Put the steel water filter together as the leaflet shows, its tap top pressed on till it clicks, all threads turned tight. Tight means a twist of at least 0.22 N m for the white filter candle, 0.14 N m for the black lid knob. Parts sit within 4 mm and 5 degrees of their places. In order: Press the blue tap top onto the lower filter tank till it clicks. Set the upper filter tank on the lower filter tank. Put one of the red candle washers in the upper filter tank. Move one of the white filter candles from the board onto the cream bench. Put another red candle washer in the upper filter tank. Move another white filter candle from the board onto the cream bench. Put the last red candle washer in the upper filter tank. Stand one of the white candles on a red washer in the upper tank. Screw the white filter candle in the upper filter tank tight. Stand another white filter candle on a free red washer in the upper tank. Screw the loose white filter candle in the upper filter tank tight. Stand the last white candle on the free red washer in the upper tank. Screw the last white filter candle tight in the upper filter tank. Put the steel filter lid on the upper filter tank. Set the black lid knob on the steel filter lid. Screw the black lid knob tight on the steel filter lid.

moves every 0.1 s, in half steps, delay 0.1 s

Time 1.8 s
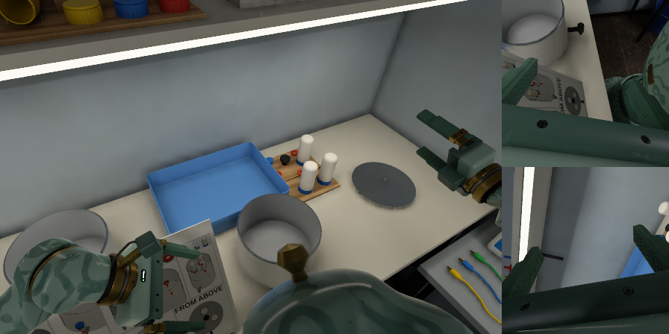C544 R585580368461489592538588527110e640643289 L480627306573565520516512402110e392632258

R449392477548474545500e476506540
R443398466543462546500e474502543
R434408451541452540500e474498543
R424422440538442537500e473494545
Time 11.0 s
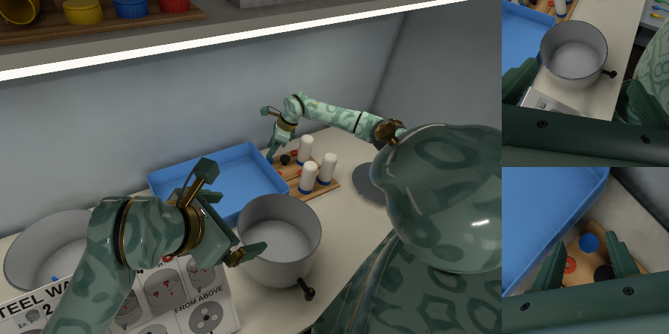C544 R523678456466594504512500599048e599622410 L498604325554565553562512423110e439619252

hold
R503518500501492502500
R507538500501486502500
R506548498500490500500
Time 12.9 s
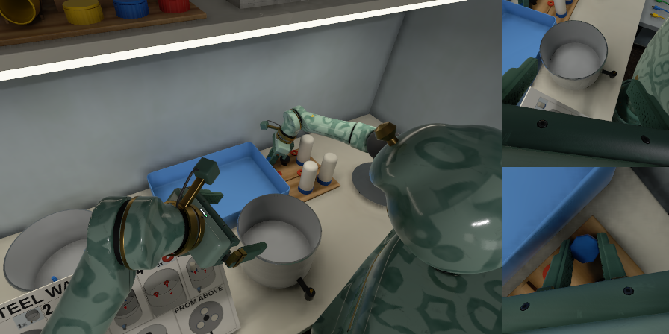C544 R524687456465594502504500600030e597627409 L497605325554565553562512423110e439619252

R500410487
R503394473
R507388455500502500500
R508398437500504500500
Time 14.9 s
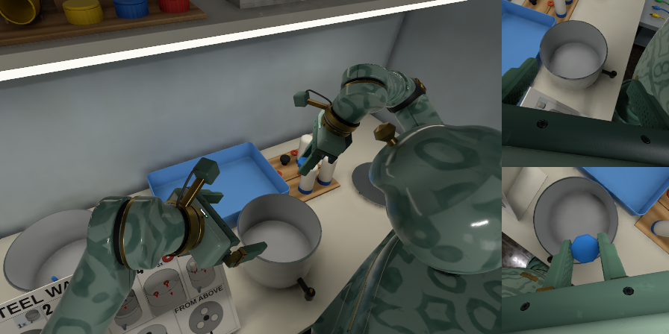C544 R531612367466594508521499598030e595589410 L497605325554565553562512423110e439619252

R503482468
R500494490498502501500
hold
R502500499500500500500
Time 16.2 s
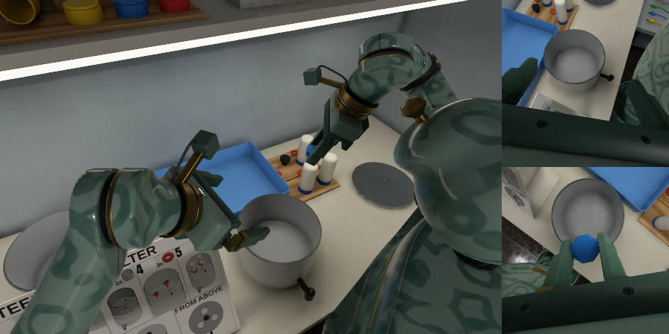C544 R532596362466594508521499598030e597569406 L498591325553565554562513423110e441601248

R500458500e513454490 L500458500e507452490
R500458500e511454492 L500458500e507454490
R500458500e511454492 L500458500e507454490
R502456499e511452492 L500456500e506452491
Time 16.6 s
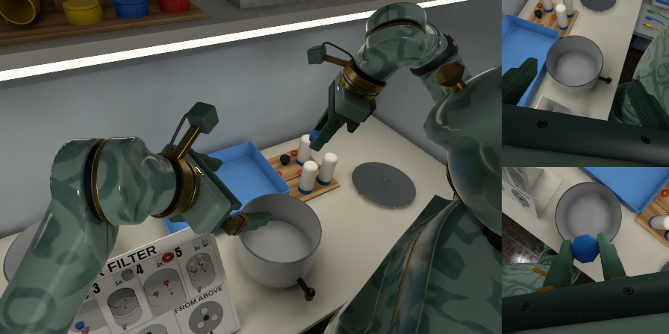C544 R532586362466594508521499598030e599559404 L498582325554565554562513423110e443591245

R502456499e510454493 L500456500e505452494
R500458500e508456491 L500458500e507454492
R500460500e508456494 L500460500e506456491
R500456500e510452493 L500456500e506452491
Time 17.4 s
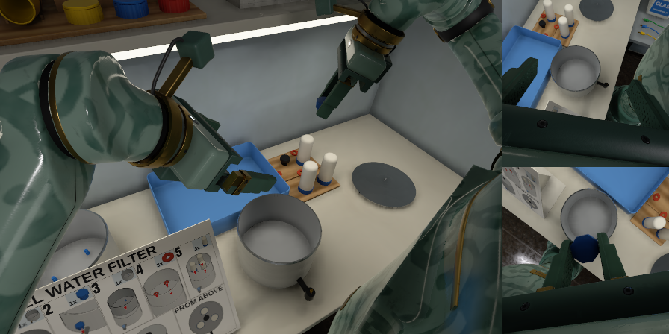C544 R532569362466594508521499598030e603540401 L498564325554565554562512423110e445571242

L500494500
hold
hold
hold
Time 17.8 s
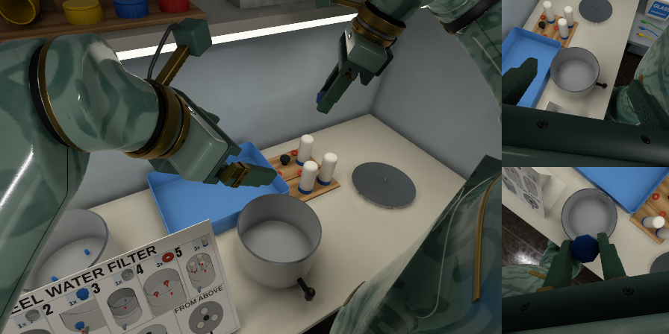C544 R532568362467594508521499598030e603539401 L498563325554565553562512423110e445570241

hold
B500501498
B498503492
B494506482
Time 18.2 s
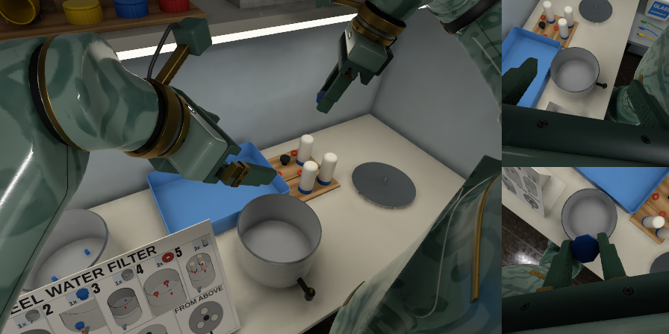C544 R532568362467594508522499598030e604538400 L498563325554565553562512422110e445570242

L500498497 B491510470
B489515459
B487518450
B484521441
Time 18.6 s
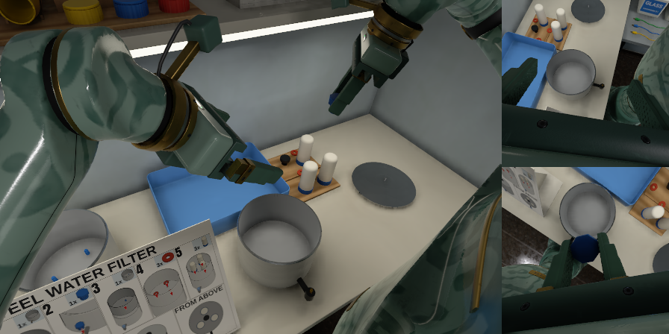C544 R540568360467594511531500595030e617538388 L502563326559565547554512417110e440570250

B482524434
B481526428
B480527425
B479528422
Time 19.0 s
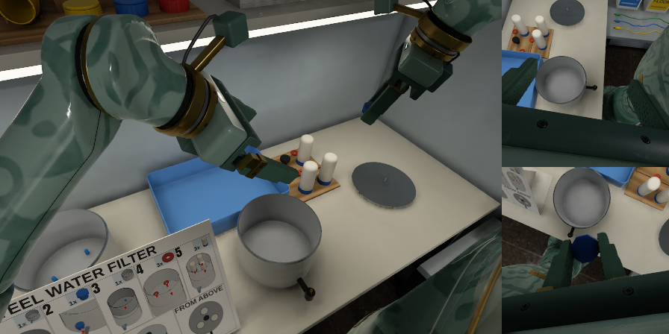C544 R554568352470594518550499587030e636538363 L510563327568565534536512407110e434570265

B479529421
B480529422
B480528423
B481526429
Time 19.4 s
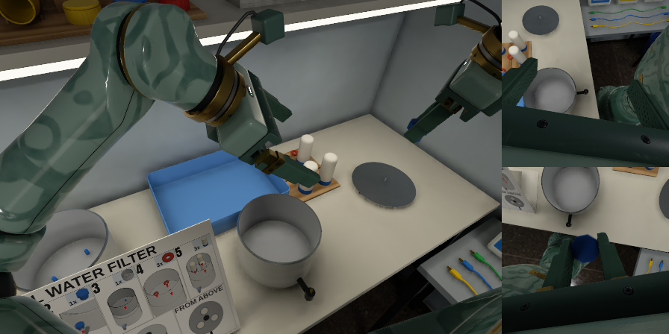C544 R568568340475594524569499573030e651538331 L520563325574565517513512402110e431570284

B483524435
B485521442
B486518449
B489514459
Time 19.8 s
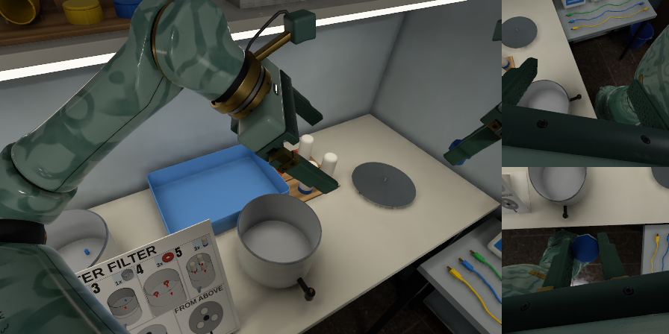C544 R577568328480594528581499558030e656538306 L527563323576565503494512401110e432570298

B491511469
B494507480
hold
hold
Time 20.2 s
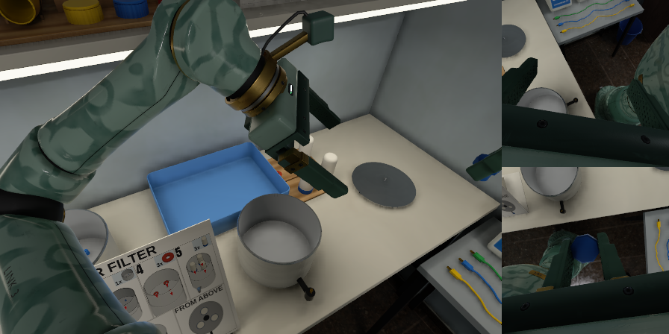C544 R580568322483594530586499551030e657538296 L530563321576565497486512402110e433570303

hold
hold
hold
R490522499500496500500 L492518515498494504495
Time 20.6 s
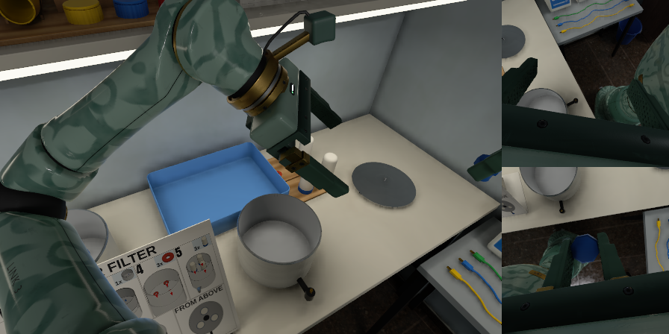C544 R580568322483594530586499551030e657538296 L530563321576565497486512402110e433570303

R480548502500494500500 L486542537493486509485
R469572504500492500500 L479564556490480515500
R463588504500488500500 L476578570488474517490
R460598501498486500500 L473584575488470519500
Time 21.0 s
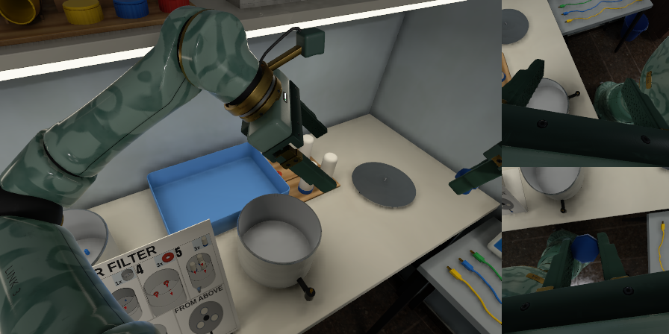C544 R575580323482594529583499556030e654546301 L527573331571571501496505400085e432572301

R458600501500486502500 L471586575490470519490
R459600503500486502500 L471586575490470517500
R459602503500486502500 L471586577492468517490
R457602503500486500500 L471588579492466517500
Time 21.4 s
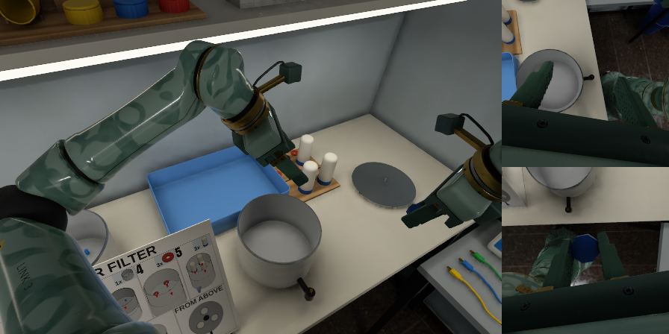C544 R566602324479594526577500564030e649559307 L521592347560580509518497402065e433575302

R457600503502486500500 L471586577494466515490
R459602505502486502500 L469586577494464513500
R459602503500488502500 L471586577496464514491
R465604504500490502500 L471588575498464514500
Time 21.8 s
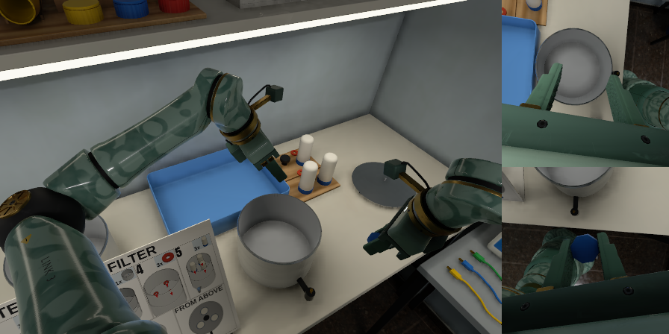C544 R557624325476594523570500572030e641573310 L514611364547586518543495410046e438580305

R469606504502490502500 L473590573499466512493
R475606503502492502500 L476594564501470510500
R482604502502494500500 L480598554501476508497
R488606501500496500500 L485602541501480506500
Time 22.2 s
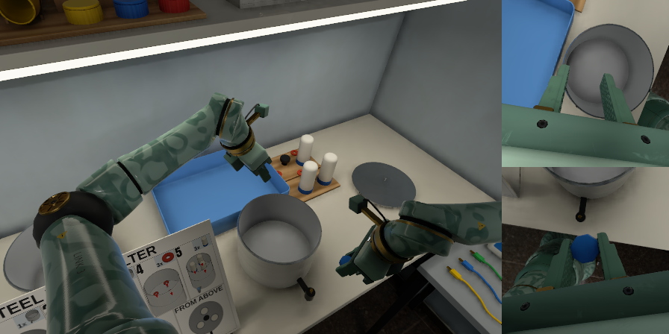C544 R551647325474594522565500576030e636587309 L509631379535590526563498422036e445587308

R492598503 L489598527502486504500
R496578502 L494580513
R500554500502500500500 L499558506
R502526500 L502528500
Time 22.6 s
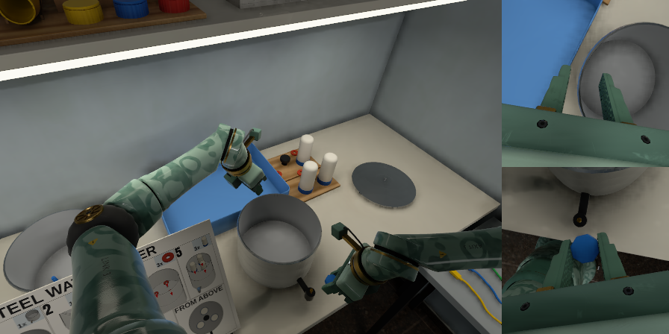C544 R549668325474594522564500577030e633597305 L507652384531591528569500427036e450594308

L500508498502498500500
hold
L500498500
hold
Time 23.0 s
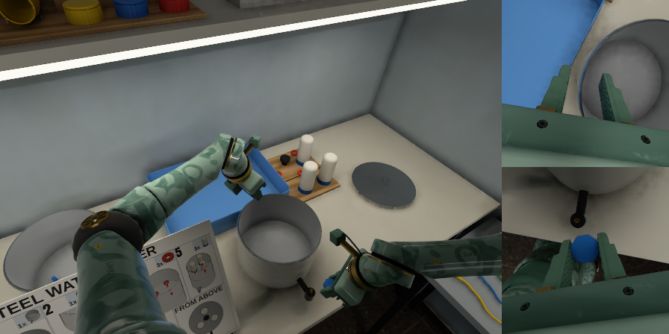C544 R550669326474594522564500577030e633598305 L507653384530591529569500428036e450595307

hold
L502498500
R500500500 L502496500
hold
R500500500 L500498500
hold
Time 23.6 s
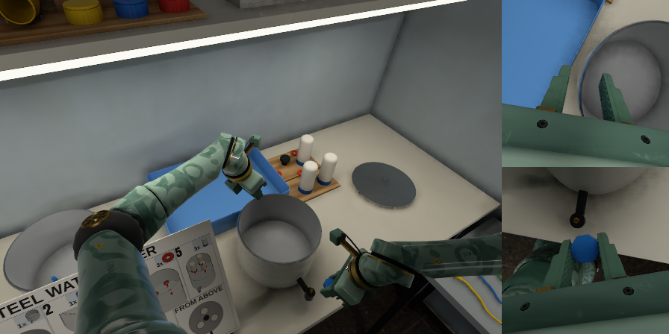C544 R550669326474594522564500577030e633598305 L507653384530591529569500428036e450595308

hold
L498524498
L498548496
L498562496
L500562496
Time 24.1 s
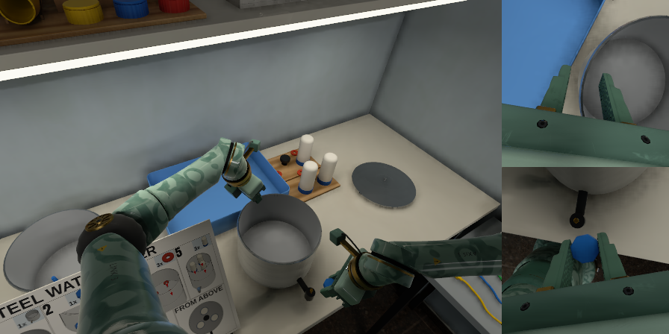C544 R550669326474594522564500577030e633598305 L507659384530591529569500428036e452598307

L500554496
L500540498
L498520500
L500504500
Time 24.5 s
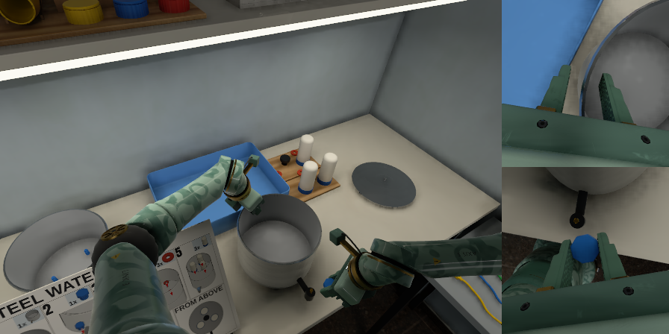C544 R550669326474594522564500577030e633598305 L507670384530591529569500428036e455602306

hold
hold
L500498498500500500464
hold
hold
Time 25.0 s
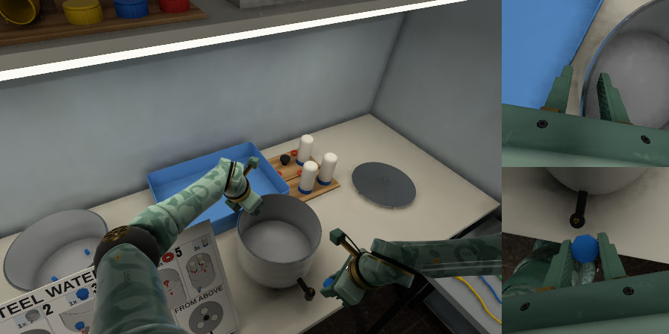C544 R550669326474594522564500577030e633598305 L507670384530591529569500428003e455602306

L500500500
hold
hold
R481504508
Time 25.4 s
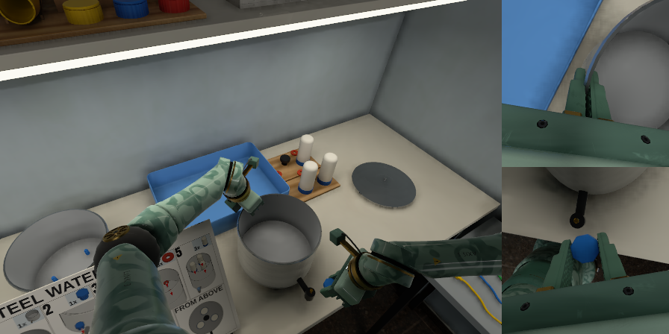C544 R550669326474594522564500577030e633598305 L507670384531591529569500428003e455602306

R464510516
R460520515
R468526512
R483526506
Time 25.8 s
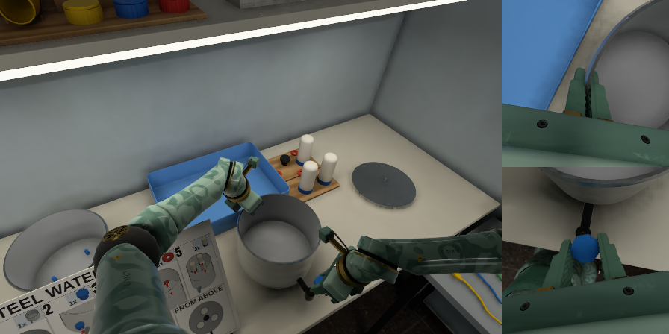C544 R543672329474594521564500577030e625601306 L507670384531591529569500427003e455602306

R494520501
R500518500
R500514500
R500508500
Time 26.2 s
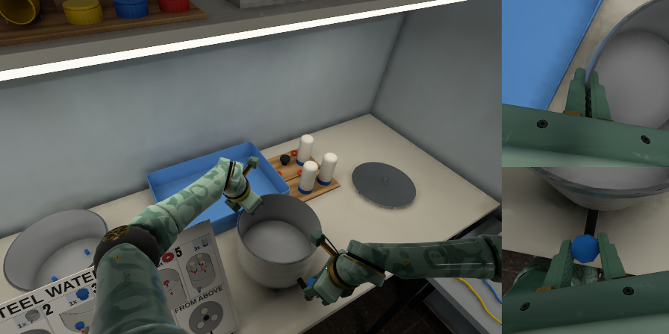C544 R542677329474594522564500577030e623603305 L507670384531591529569500427003e455602306

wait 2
R500508498
R500512498
R500516498
R500520500 L500502500
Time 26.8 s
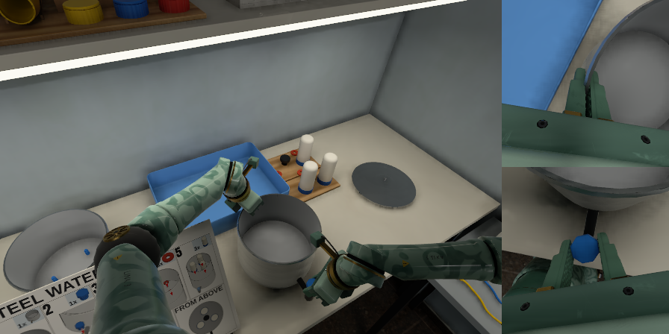C544 R542677329474594522564500577030e623603304 L507670383531591529569500427003e455602306

R500522500
R500524498 L500504502500500500500
R502524498
R502520500
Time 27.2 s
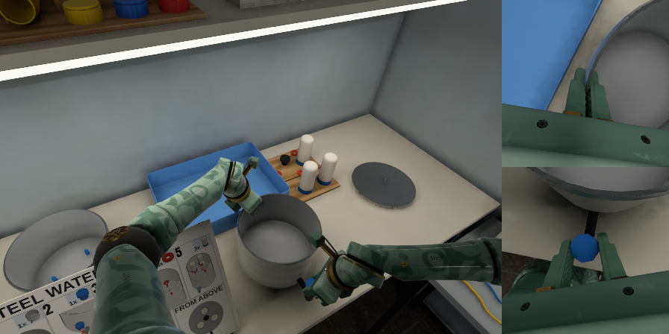C544 R541679329474594522564500577030e623605304 L507670383531591529569500428003e455602306

hold
R502504500500500500500
hold
hold
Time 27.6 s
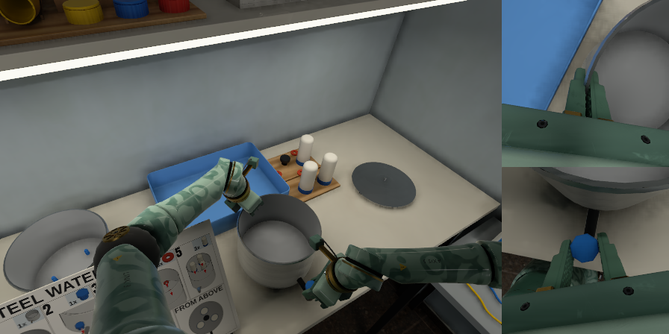C544 R541680329473594522564500577030e623605304 L507670383531591529569500427003e455602306

R500508500 L502504502
R500512500
R502516500
R502518500 L502506502
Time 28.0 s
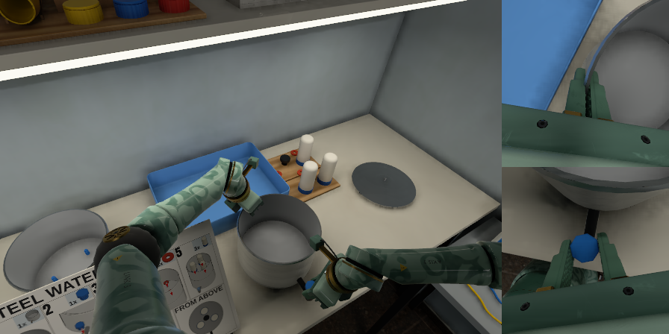C544 R541680329473594523564500577030e623605303 L507670383531591529569500427003e455602306

R502522500
R502526500
hold
hold
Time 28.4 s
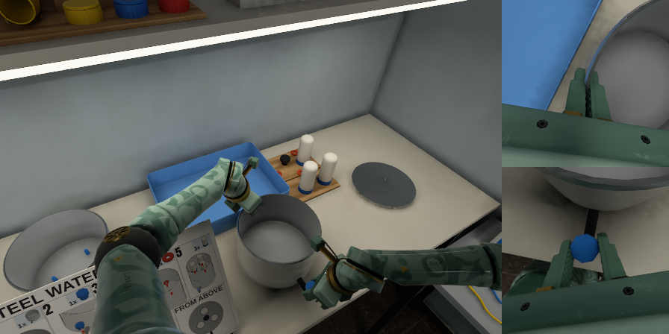C544 R542680329473593523564500577030e623605303 L507670383531591529569500427003e455602306

hold
R500516502
R500510502 L502502502
R500504502
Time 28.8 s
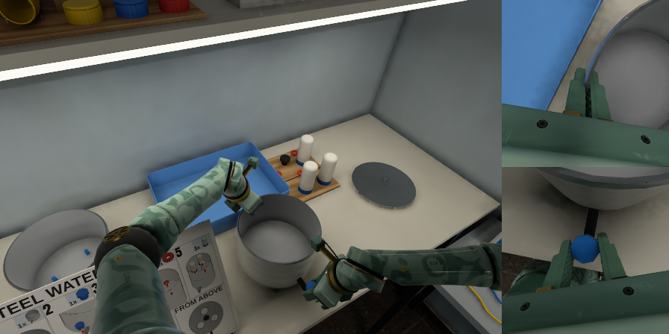C544 R542680329473594522564500577030e623605303 L507670383531591529569500427003e455602306

R500500502 L502500502
R500498502
R500496502
hold
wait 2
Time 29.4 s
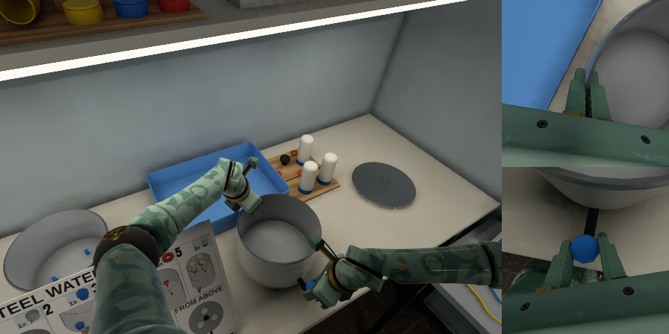C544 R542680329474594522564500577030e623605304 L507670383531591529569500427003e455602306

R500498502500500500514 L502500500502500500525
hold
R500500500
hold
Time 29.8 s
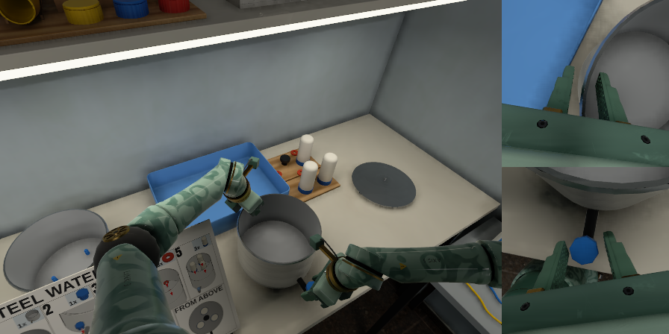C544 R542680329474594522564500577044e623605304 L507670384531591529569500427028e455602306

L498498500
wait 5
R500500498 L500500498
hold
hold
hold
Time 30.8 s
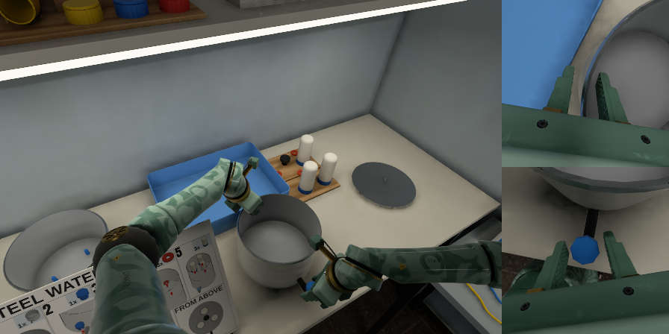C544 R542680329474594522564500577044e623605304 L507670384531591530569500427028e455602306

R500488498 L500472500
R502476498 L498442500
R508464497 L492414497500498500500
R517462494 L481410492498494500500
